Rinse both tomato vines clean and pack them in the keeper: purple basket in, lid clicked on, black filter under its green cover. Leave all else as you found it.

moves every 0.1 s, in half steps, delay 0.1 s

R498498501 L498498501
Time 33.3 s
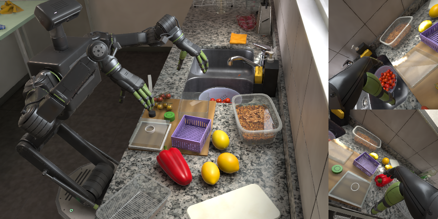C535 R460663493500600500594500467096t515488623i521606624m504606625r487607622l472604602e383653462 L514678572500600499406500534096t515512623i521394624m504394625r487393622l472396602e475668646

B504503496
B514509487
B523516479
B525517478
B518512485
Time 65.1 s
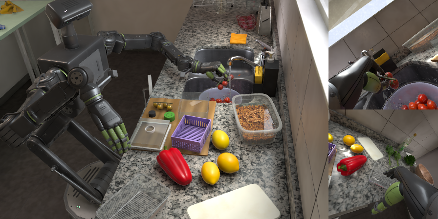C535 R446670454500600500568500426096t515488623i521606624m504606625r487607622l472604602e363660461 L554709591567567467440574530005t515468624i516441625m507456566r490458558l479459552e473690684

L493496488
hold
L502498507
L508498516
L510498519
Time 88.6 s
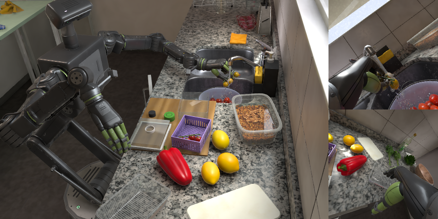C535 R446670454500600500568500426096t515488623i521606624m504606625r487607622l472604602e363661461 L562708596566567467440574530005t515469624i516442626m507456565r490458558l478459553e472692684

hold
L481490510
L463480517
L448460526501502502500
L443438529502502507500
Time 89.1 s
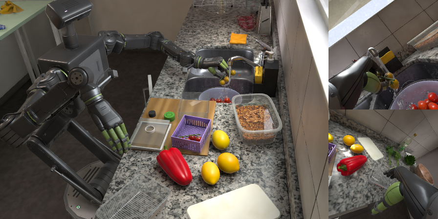C535 R446670454500600500568500426096t515488623i521606624m504606625r487607622l472604602e363661461 L557706599566567467440574530005t515469624i516442626m507456565r490458558l478459553e470691687

L446418519505504512500
L449410498509508515500
L452424463512510519500e519450490
L452446430511510521500e541460459
L455470406512510519500
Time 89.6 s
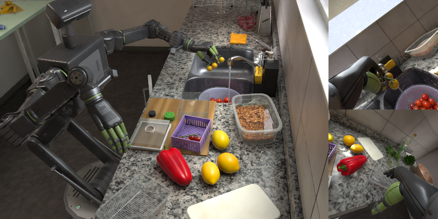C535 R446670454500600500568500426096t515488623i521606624m504606625r487607622l472604602e363660461 L542686597555577468433564539005t515469624i516442626m507456565r490458558l478459553e469677693

L463486400510508517500
L466492397510508517500
L466496397511508515500
L466496397509508515500e542482399
L468496397509508515500e534478397
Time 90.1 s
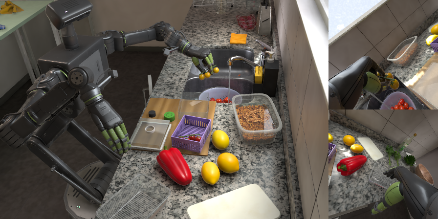C535 R446670454500600500568500426096t515488623i521606624m504606625r487607622l472604602e364661461 L532684569540588473428548550005t515469624i516442626m507456565r490458558l478459553e483672672

L468496397511508515500e528474396
L466496397511508515500
L466496397511508515500
L468494397511508513500
L468496397511508513500
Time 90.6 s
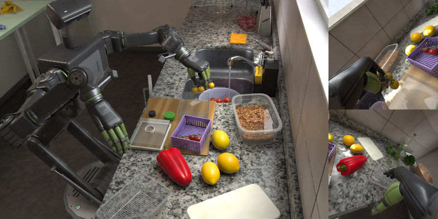C535 R446670453500600500568500426096t515488623i521606624m504606625r487607622l472604602e363661461 L523684540525595480426531560005t515469624i516442626m507456565r490458558l478459553e489666643

L468496397511508513500e482474384
L466496397511508513500e471472385
L468500399511508513500e461478385
L470514412509506513500e457486401
L478530431506504510500e460488422
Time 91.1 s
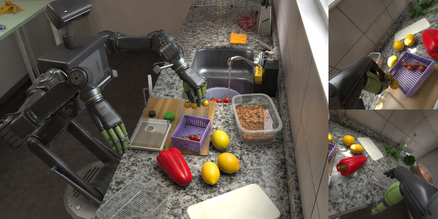C535 R446670453500600500568500426096t515488623i521606624m504606625r487607622l472604602e363660461 L513684512511599491428514568005t515469624i516442626m507456565r490458558l478459553e483660611

L489538462503502505500e476492457
L497532487500502500500e491496485
L500518502e500502498
Le500500498
hold
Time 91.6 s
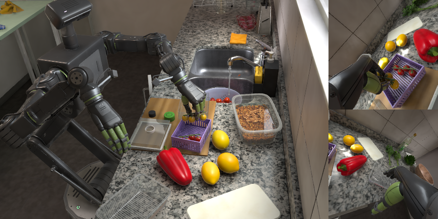C535 R446670454500600500568500426096t515488623i521606624m504606625r487607622l472604602e363660461 L511692504507599493429510570005t515469624i516442626m507456565r490458558l478459553e478658601

hold
hold
hold
hold
L500514502
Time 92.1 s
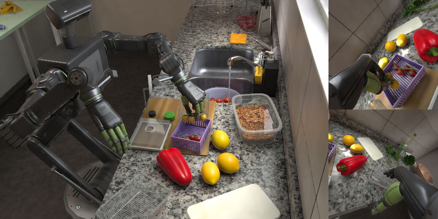C535 R446670453500600500568500426096t515488623i521606624m504606625r487607622l472604602e363660461 L511692504508599493429511570005t515469624i516442626m507456565r490458558l478459553e478658601

L500532502
L498542501
L500542502
L500538502
L499530504
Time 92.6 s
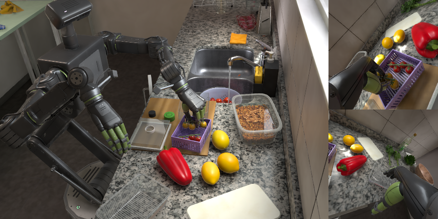C535 R446670453500600500568500426096t515488623i521606624m504606625r487607622l472604602e363660461 L511702504508599493429510570005t515469624i516442626m507456565r490458558l478459553e479662601

L499522504
L499516504
L497508503
hold
L499498504
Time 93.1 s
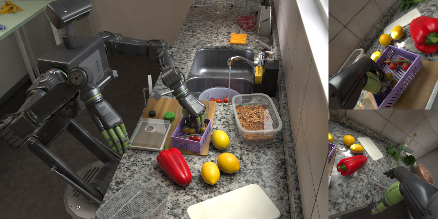C535 R446670454500600500568500426096t515488623i521606624m504606625r487607622l472604602e363660461 L511707504508599493429511570005t515469624i516442626m507456565r490458558l478459553e479666602

hold
hold
hold
Lt500496499i501505498
L500496502t500499500i500501500
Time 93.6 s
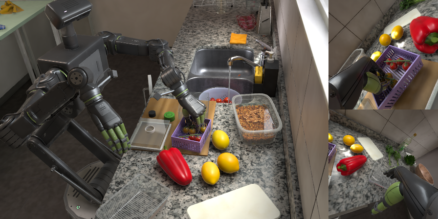C535 R446670454500600500568500426096t515488623i521606624m504606625r487607622l472604602e363660461 L511707504508599493429511570005t515469624i516442626m507456565r490458558l478459553e479666602

Lt500502500i500498500
Lt500504500i499496500
L497496503t500508500i499489499m500500502r500501502l500501501
Lt500508500i499488499m500502504r500500502l500501504
Lt500502500i500493499m500501504r500500502
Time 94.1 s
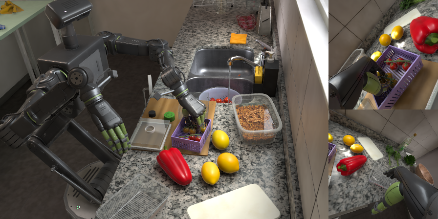C535 R446670453500600500568500426096t515488623i521606624m504606625r487607622l472604602e363660461 L511707504508599493429510570014t515475624i515435626m507456566r490459559l478459553e479666602

L500496502t500498500i500499500r500500502
Lm499500502r500500502l500500502
Lt500502500i500498500m499500502r500500502
L499492504t500514500i500487500r500500502l501500502
L499484504i500487500m500500502r500500502
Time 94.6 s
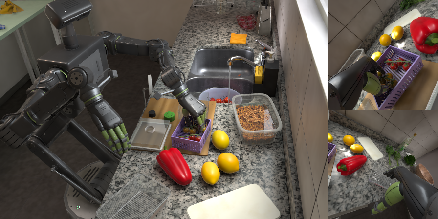C535 R446670454500600500568500426096t515488623i521606624m504606625r487607622l472604602e363660461 L511707504508599493429510570018t515476624i515430625m506457571r490459562l478460557e479666602

L499472504t500510500m500500502r500500502
L498460501m500500503l500501501
L497440503l500501501e494466492
L499422506r500501501e491454494
L503414528497496497500
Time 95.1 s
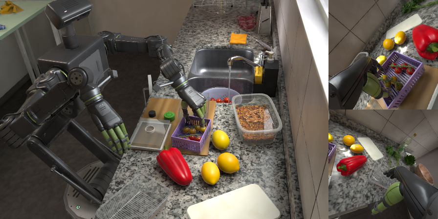C535 R446670453500600500568500426096t515488623i521606624m504606625r487607622l472604602e363660461 L511696504508599493429511570036t515489624i515418625m506457574r490459565l478461559e479661601

L505420553492494492500r500501501
L511440579487490486500
L514466598485488484500
L514480607486488482500e531500613
L514486607486488482500e522500611
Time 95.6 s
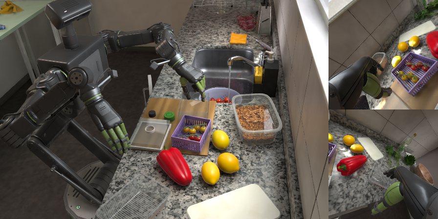C535 R446670454500600500568500426096t515488623i521606624m504606625r487607622l472604602e363660461 L514680522519597484426525562036t515489625i515418625m506457574r490460566l478461559e485653619

L513486604486488482500
L513486604486486482500
L513486604486486482500
L514486607488488481500e492516599
L515488605488488481500e484510597
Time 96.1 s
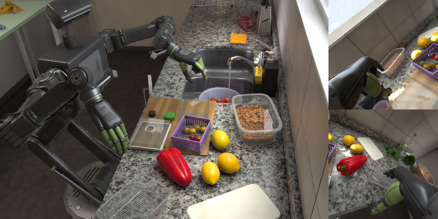C535 R446670454500600501568500426096t515488623i521606624m504606625r487607622l472604602e363660461 L519676549538589475425546548036t515489625i515418625m506457574r490460566l478461559e488656648

L515486605488488481500
L513486604489486479500
L513488604491486479500
L516488601491488479500
L520488600491488479500e454520585
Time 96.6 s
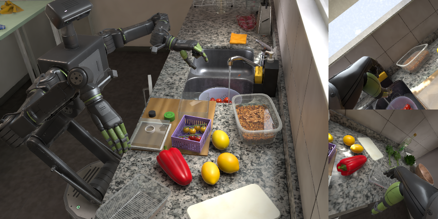C535 R446670454500600500568500426096t515488623i521606624m504606625r487607622l472604602e363660461 L524672577558577472431564534036t515489625i515418625m506457574r490460566l478461559e481661674

L529488598491486479500e450514576
Re502500500 L540490595491488479500
L552496587493488480500
R500494502498502500500 L564494580493488480500
L576502568494490482500
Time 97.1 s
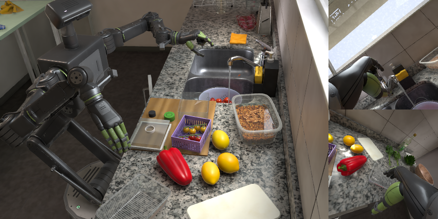C535 R446670454500600500568500426096t515488623i521606624m504606625r487607622l472604602e363660461 L536670602575561474442579521036t515489625i515418625m506457574r490460566l478461559e468666694

R500498502500500500500 L582502560494490482500
L585502554494490484500
L586502551496492484500
L591502541496492484500
L596502530497494487500
